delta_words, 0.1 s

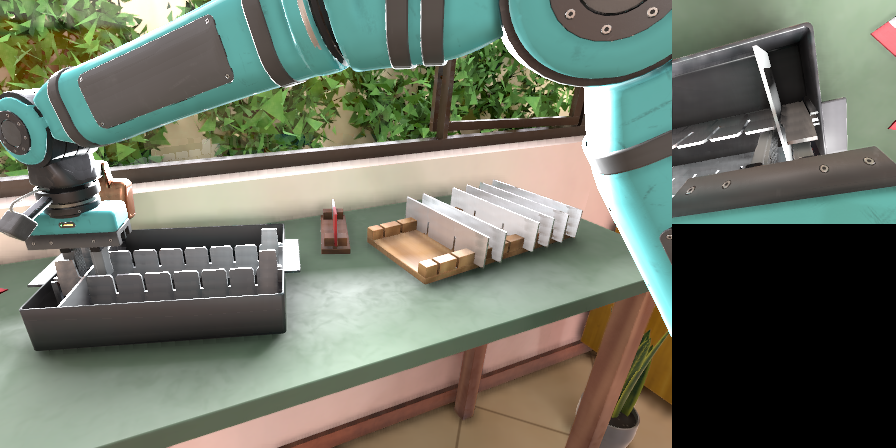R -335 314 481, 0 100 0, -99 0 -12, 18. Camera 1103, 0 41 91, 100 0 0

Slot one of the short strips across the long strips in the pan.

R up 3 tipaway 0
